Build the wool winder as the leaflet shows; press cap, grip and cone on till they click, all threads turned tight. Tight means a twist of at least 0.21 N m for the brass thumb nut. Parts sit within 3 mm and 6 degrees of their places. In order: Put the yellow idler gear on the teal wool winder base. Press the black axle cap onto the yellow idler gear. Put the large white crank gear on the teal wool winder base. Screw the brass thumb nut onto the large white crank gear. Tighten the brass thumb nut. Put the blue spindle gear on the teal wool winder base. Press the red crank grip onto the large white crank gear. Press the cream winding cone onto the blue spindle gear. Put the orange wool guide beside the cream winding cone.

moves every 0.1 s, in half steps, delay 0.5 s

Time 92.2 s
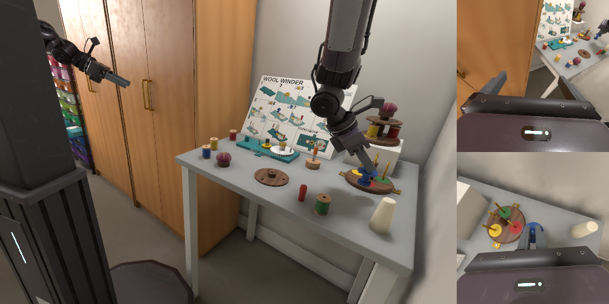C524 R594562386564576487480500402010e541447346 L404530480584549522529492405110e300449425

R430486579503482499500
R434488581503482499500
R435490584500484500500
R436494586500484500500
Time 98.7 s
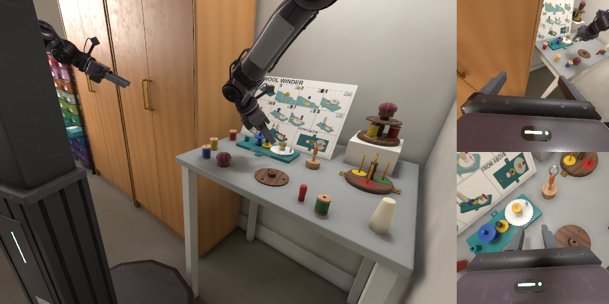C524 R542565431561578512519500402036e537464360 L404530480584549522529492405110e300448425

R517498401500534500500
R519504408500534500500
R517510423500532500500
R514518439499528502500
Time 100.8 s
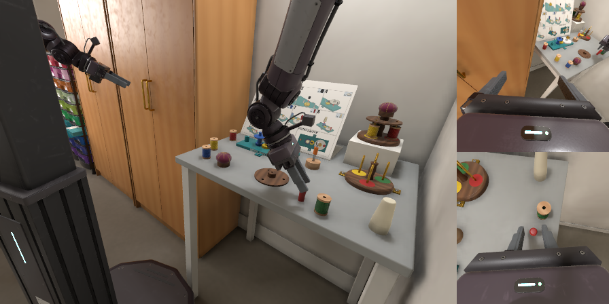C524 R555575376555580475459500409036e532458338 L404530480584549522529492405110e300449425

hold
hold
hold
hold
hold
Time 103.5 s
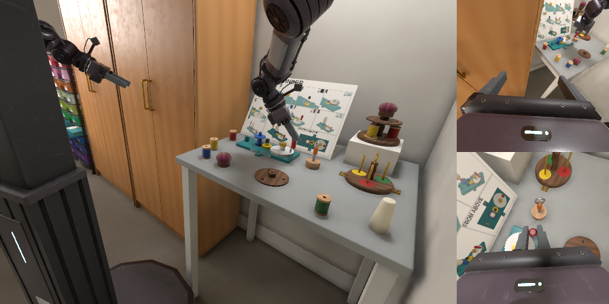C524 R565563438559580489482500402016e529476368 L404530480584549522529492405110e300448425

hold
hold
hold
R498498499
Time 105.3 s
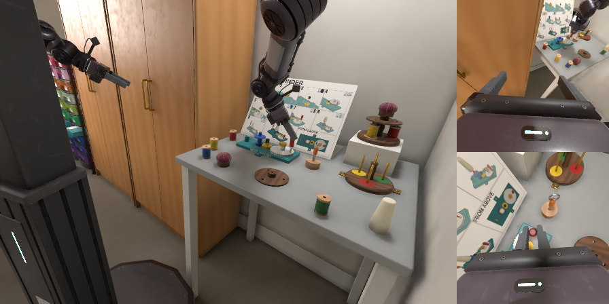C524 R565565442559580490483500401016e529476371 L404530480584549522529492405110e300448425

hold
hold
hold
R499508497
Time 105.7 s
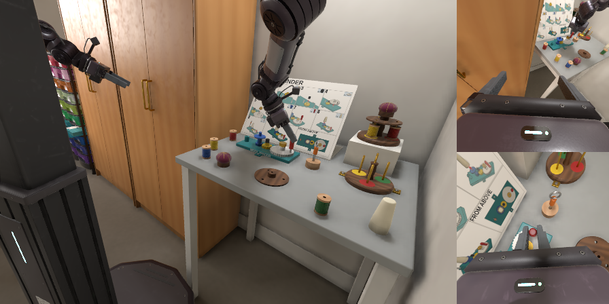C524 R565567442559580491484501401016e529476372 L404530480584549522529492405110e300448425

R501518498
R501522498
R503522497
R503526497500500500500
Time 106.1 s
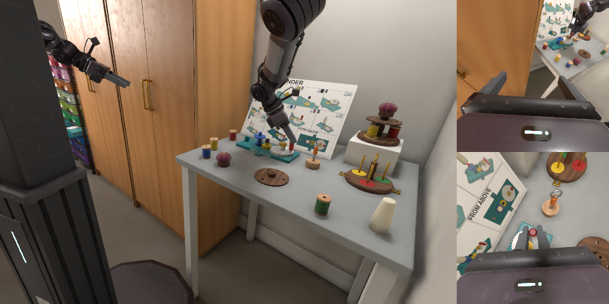C524 R565568442559580491484500401016e529477372 L404530480584549522529492405110e300448425

R506532496
R506534496
hold
hold
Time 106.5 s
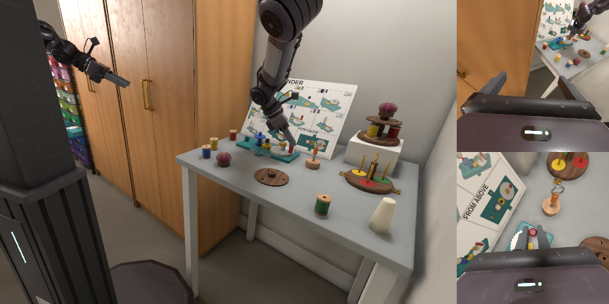C524 R565571442560579490484500401016e528477374 L404530480584549522529492405110e300448425

hold
R502518496
R502510496
R499502497
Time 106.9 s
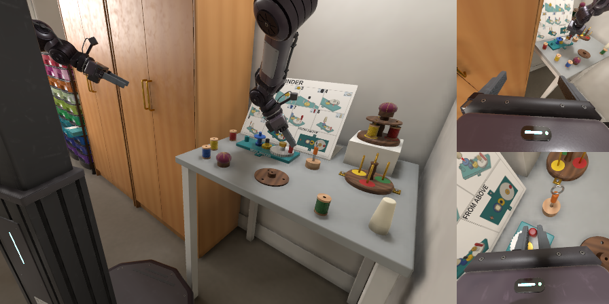C524 R565572442561579490483500401017e528477375 L403530479584549522529492405110e300449425

R499496497
hold
hold
R499496497500500500514
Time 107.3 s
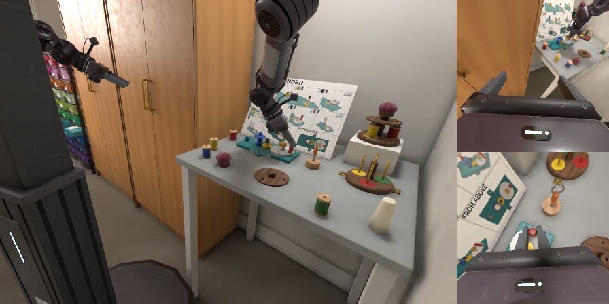C524 R565572442560579490483500401016e528477375 L404530480584549522529492405110e300449425

hold
hold
hold
hold
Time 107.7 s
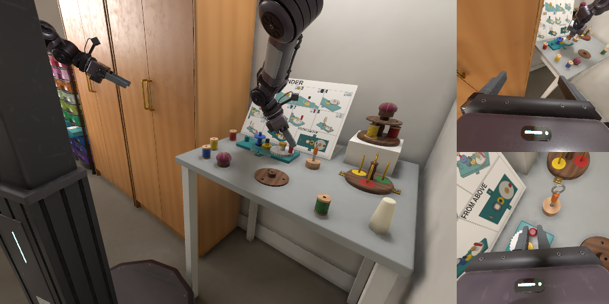C524 R565572442560580490484500401016e528477374 L404530480584549522529492405110e300448425

hold
hold
hold
R494484500
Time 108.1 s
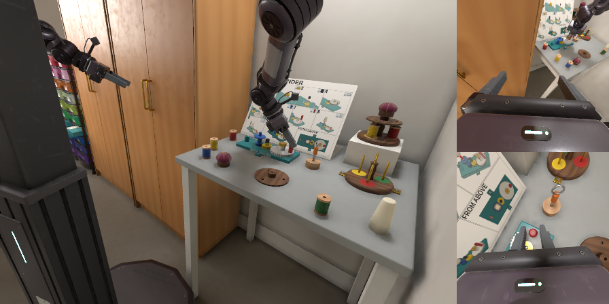C524 R565571442560580490484500401030e528477374 L404530480584549522529492405110e299448425

R489470500
R487460495500506500500
R486456486500512500524
R492460462500520500500
R500468431499528497500
R509480406499530497500
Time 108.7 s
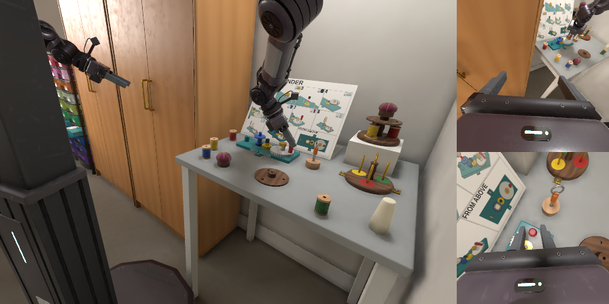C524 R564569442560580490484500401030e528477372 L404530480584549522529492405110e300448425

R516490394499530497500
R522496390499530497500
R526498390499532497500
R530500391497532497500
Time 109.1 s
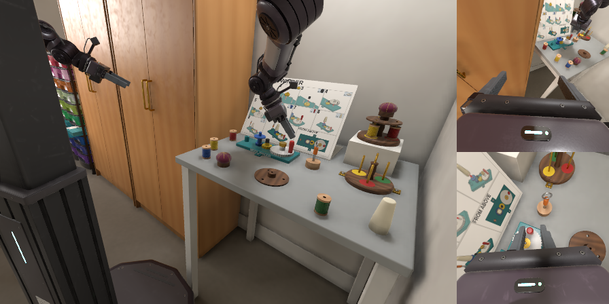C524 R562560436558580483472500404032e525480365 L404530480584549522529492405110e299448425

R533502395495532496500
R535502395495534496500
R538500397495534496500
R539496399497534497500
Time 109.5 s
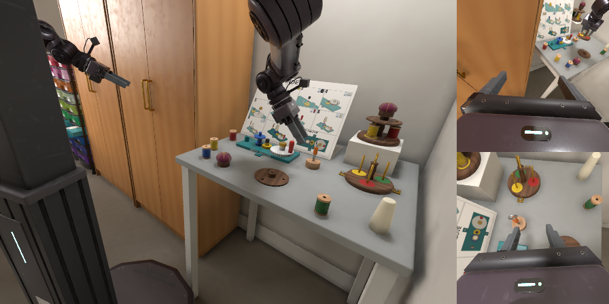C524 R566558413554579470451501413054e520480350 L404530480584549522529492405110e300448425

R539492399498532499500
R541490400500532500500
R540490404500532500500
R534500417500528500500
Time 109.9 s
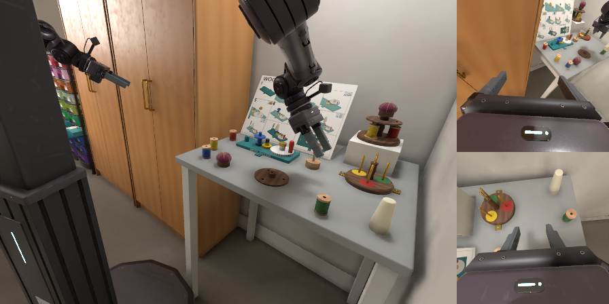C524 R574558389546576455430500428054e516480343 L404530480584549522529492405110e300449425

R526510433500524500500
R516514457500518500500
R507514479499512497500
R501508492
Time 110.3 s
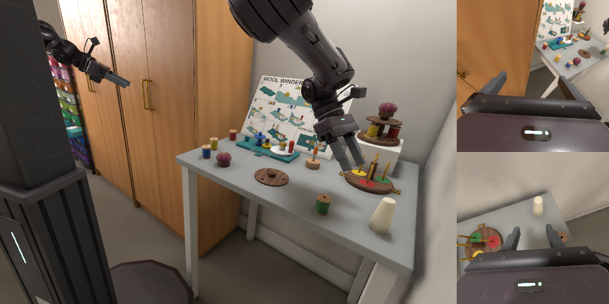C524 R583557367534576444414500449054e513480340 L404530480584549522529492405110e300449425

hold
hold
R500510494
R503526488
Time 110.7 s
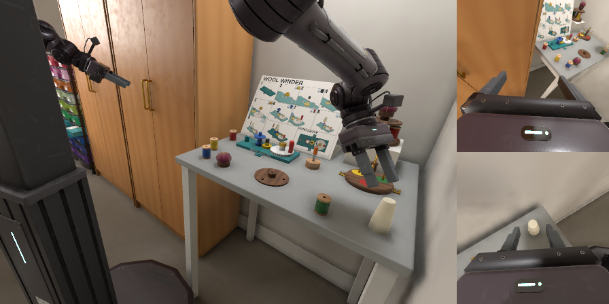C524 R589560355523576439407500464054e515479341 L404530480584549522529492405110e300449425

R505538487
R506544485502500501500
R505542483
R504536484
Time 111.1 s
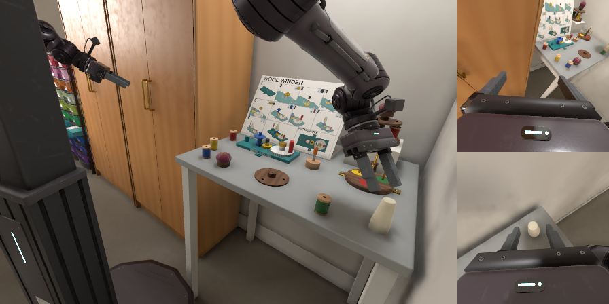C524 R589561354523575438406500465054e515479341 L404530480584549522529492405110e300449425

R502526490
R500514494
hold
R498500499
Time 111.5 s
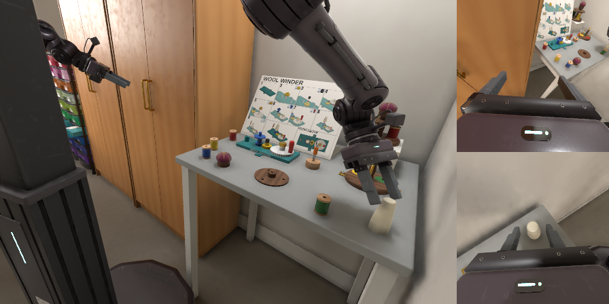C524 R590568351523575439406500465054e518478343 L404530480584549522529492405110e300449425

R498498499500500500460
R498498499500500500460
R498498499500500500460
hold
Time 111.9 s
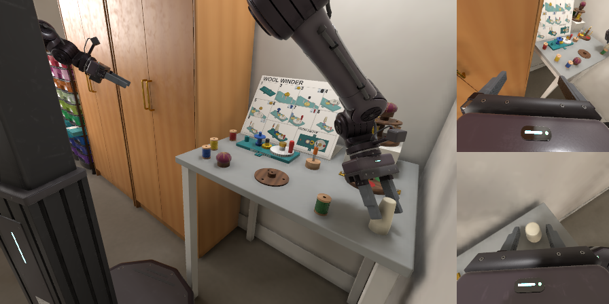C524 R591575349523576439406500465054e520478346 L404530480584549522529492405110e300449425

hold
R498498499500500500460
R499498497500500500466
hold
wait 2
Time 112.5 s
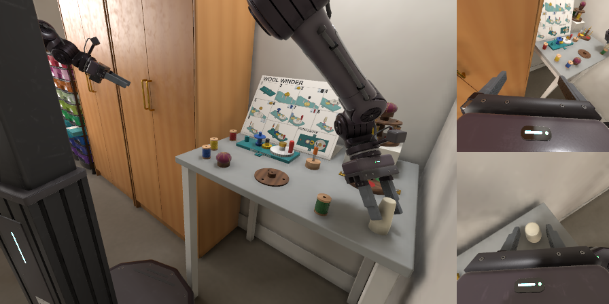C524 R591575349523576439406500465048e520478346 L404530480584549522529492405110e300449425

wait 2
R498488499
R497476501500498500500
R493474512500492500500
R487478527502484501500
R477480551502478501500
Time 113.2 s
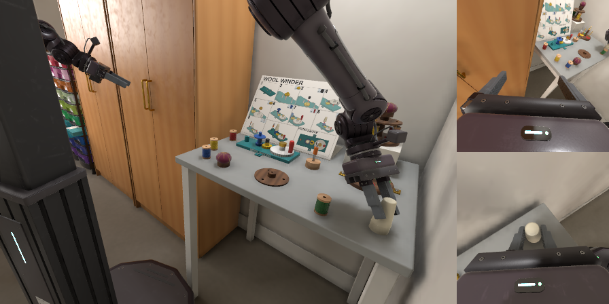C524 R591575349523576439406500465033e520478346 L404530480584549522529492405110e300449425

R468482573502476501500
R461486588504476502500
R459488594504478502500
R459488594504478502500
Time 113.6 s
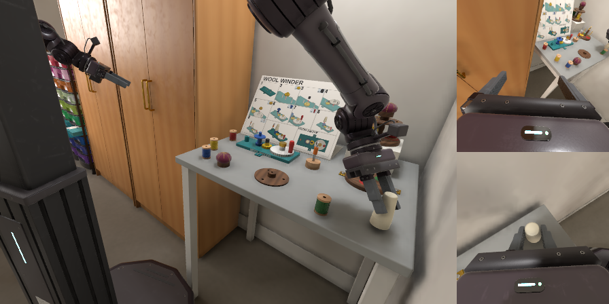C524 R591571350525576439407500462033e519477343 L404530480584549522529492405110e300449425

R459488594502476501500
R459488594500476500500
R460486592500474500500
R457484593500472500500
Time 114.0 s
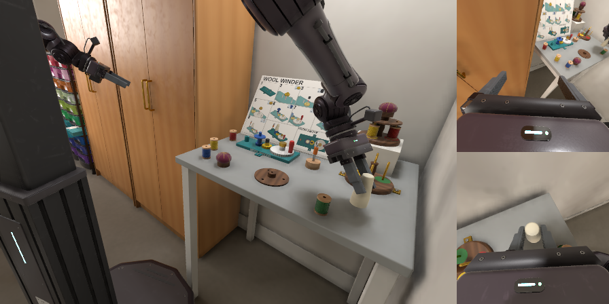C524 R583567368535577447417500444033e516478341 L404530480584549522529492405110e300449425

R457484593500472500500
R459484594499474497500
R460484592499474497500
R457482593500474500500
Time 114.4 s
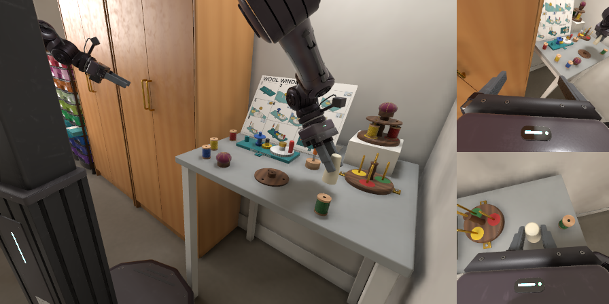C524 R574565390544578455429500430033e517480346 L404530480584549522529492405110e300449425

R455482592500476500500
R454484589501478498500
R454484589501480498500
R453484589500484500500
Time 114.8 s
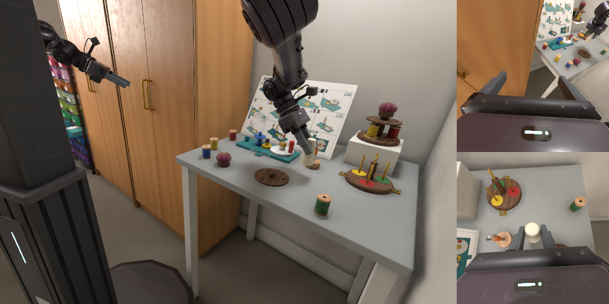C524 R566562408552577463443500418033e519481352 L404530480584549522529492405110e300449425

R453482589500486500500
R453484589500484500500
R453488587501484498500
R461494575501484498500
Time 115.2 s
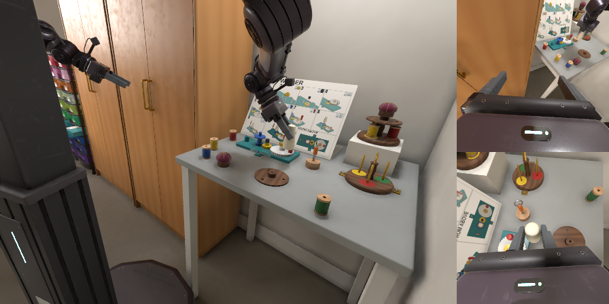C524 R555558432560576475461500408033e521483366 L404530480584549522529492405110e300448425

R469498559500484500500
R482504534502488501500
R493506512502492501500
hold
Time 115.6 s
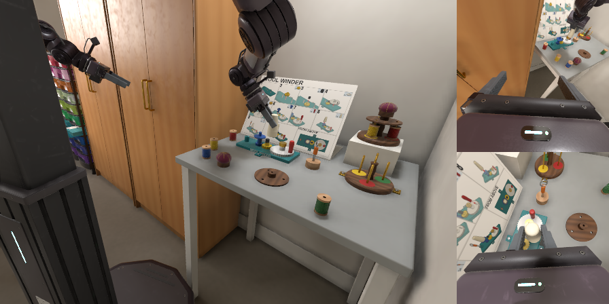C524 R545554452563576482472500404033e518485381 L404530480584549522529492405110e300448425

hold
R499500497
hold
hold
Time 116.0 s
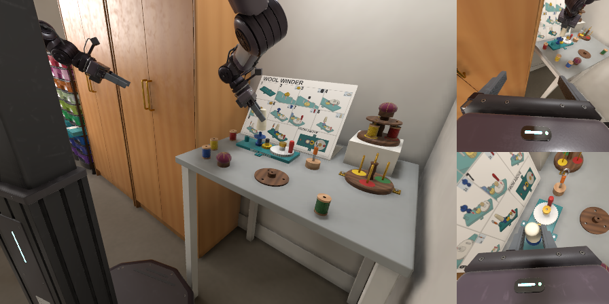C524 R539554463565575488482500402033e518484388 L404530480584549522529492405110e299448425

R501498498
hold
hold
hold
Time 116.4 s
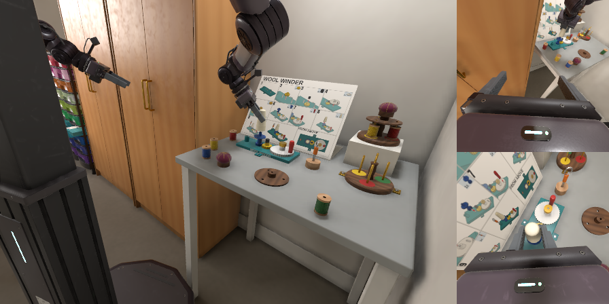C524 R539555463565575489483500401033e518483388 L404530480584549522529492405110e299448425

hold
hold
R502498496
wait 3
R501502498
R503504499
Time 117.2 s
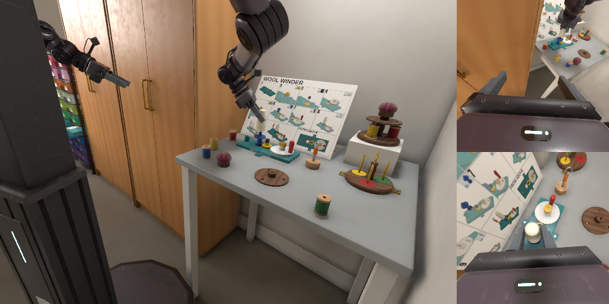C524 R539555464565575489483500401033e518483388 L404530480584549522529492405110e299448425

R503508499
R502512496
R500512496
R499508497
R501504498
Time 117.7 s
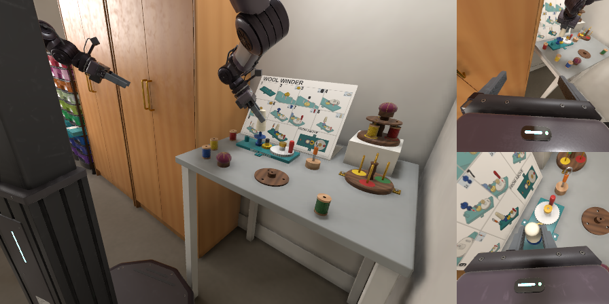C524 R539555463565575489483500401033e518483388 L404530480584549522529492405110e299448425

hold
hold
hold
R501506498
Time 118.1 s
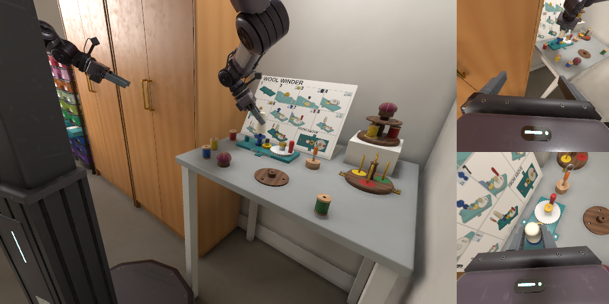C524 R539558463565575489483500401033e518483389 L404530480584549522529492405110e299448425

R501512498
R501512498
R501510498
R499506497
hold
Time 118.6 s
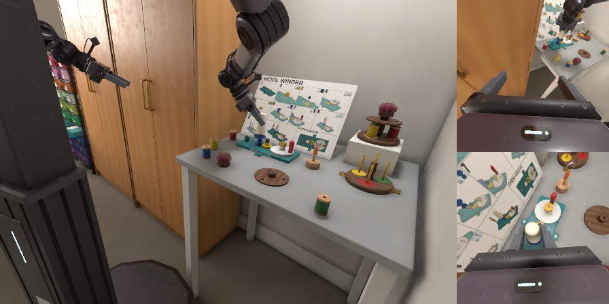C524 R539559463565575489483500401033e518483390 L404530480584549522529492405110e299448425

hold
hold
R502510496
R503518497
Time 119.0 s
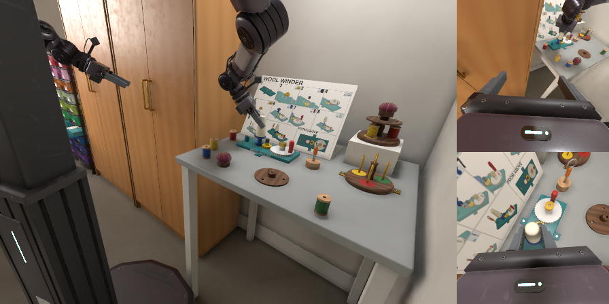C524 R539561464565575489483500401033e518483391 L404530480584549522529492405110e299448425

R506526496
R508534497
hold
hold
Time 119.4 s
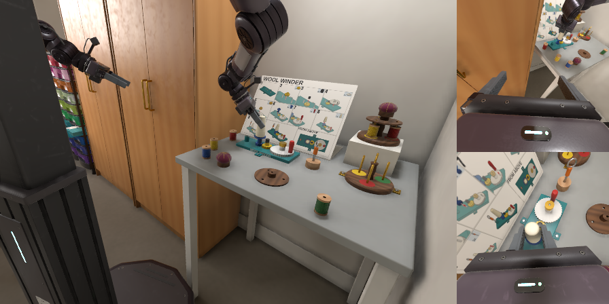C524 R539561464565575489483500401033e518482391 L404530480584549522529492405110e300448425

hold
R506524496
R504516495
R504508495
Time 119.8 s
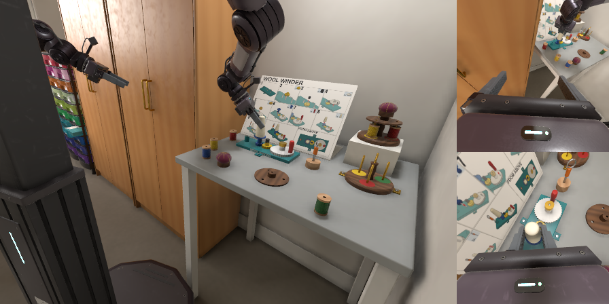C524 R539561464566574488483500401033e518482393 L403530479584549522529492405110e300449425

R502502496501498503516
R502500496
hold
hold
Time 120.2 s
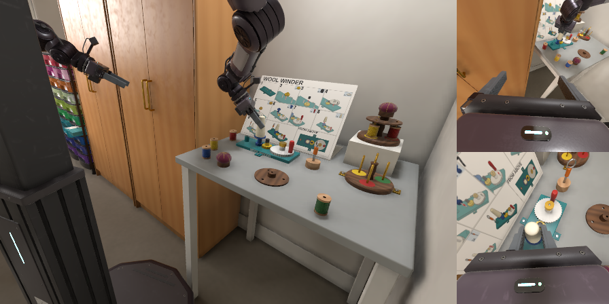C524 R539561464566574488483500401033e518482393 L404530479584549522529492405110e300449425

R502498496502500501500
hold
hold
hold
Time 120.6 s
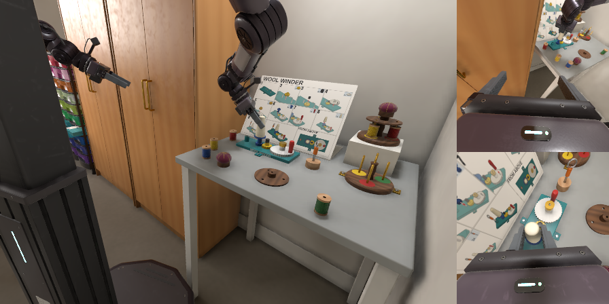C524 R539562464565575489484499401044e518483392 L404530480584549522529492405110e300448425

R494486498
R489472500
R485460500
R482452501
R485454500500496500500
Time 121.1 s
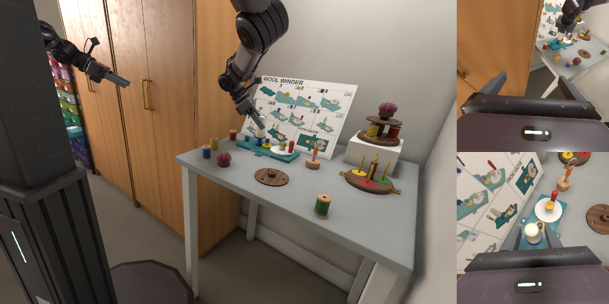C524 R539561464565575489484500401049e518482391 L404530480584549522529492405110e299448425

R489458500500490500500
R500468496500482500500
R513474490501474498483
R527480483501468498500
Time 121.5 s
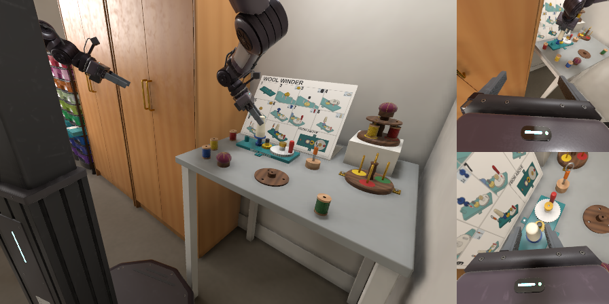C524 R537555464565575489484500401049e517484388 L404530480584549522529492405110e299448425

R534486480501464498500
R541490474501464498500
R548492468500462500500
R549498460498462499500e572398456
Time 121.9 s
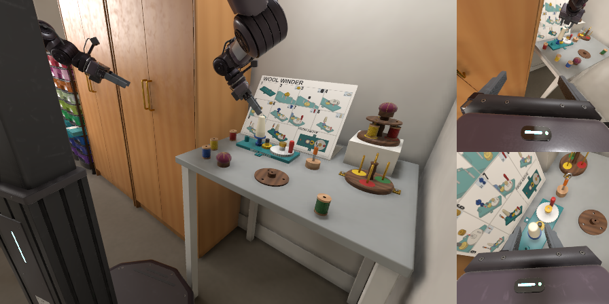C524 R535547464565576495492500400049e518484385 L404530480584549522529492405110e299448425

R551502450498464499500
R555508436499464502500
R558510429500464504500
R557512426501462503500
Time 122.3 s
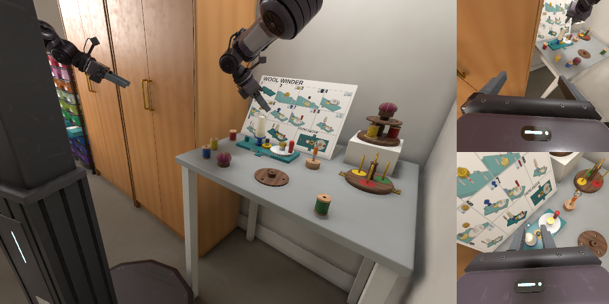C524 R543543459565574515522501402032e536467374 L404530480584549522529492405110e300448425

R556512428500462500500
R555510436500462500500
R553510444500462500500
R548514451500462500500
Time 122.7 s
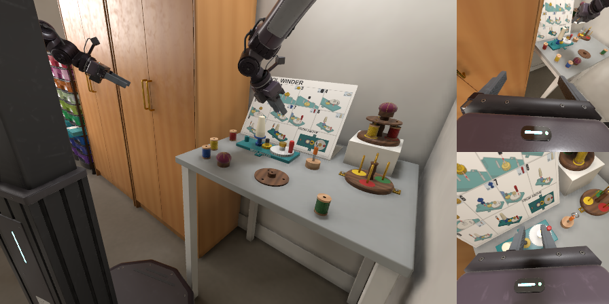C524 R553544449560575530545500411032e545450365 L404530480584549522529492405110e300448425

R545516458502464501500
R536520470502468501500
R525524480500472500500
R512522492500480500500
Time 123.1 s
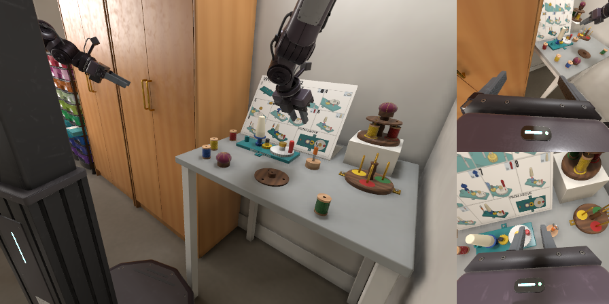C524 R568547432546575547572500430032e547432352 L404530480584549522529492405110e300449425

R504514500500488500500
R497506501
R498500499
hold
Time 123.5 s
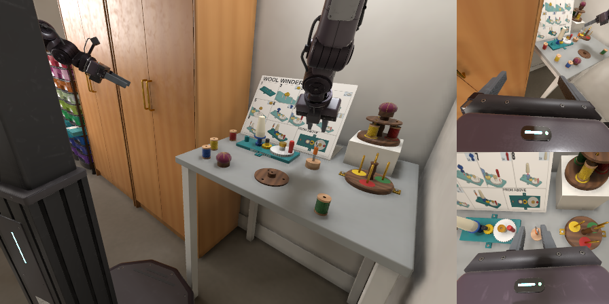C524 R577551424532575558587500451032e546432351 L404530480584549522529492405110e300449425

hold
hold
hold
R497498501
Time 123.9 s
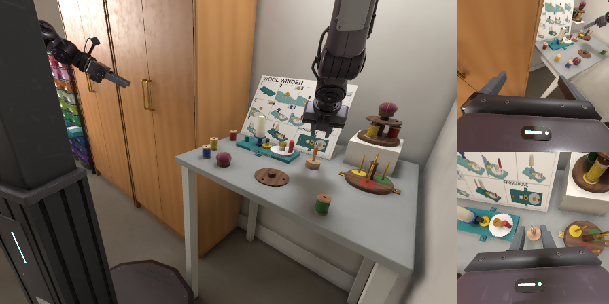C524 R579554424527575560591500459032e546434352 L404530480584549522529492405110e300449425

hold
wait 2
R498512504
R501526509
R504536512
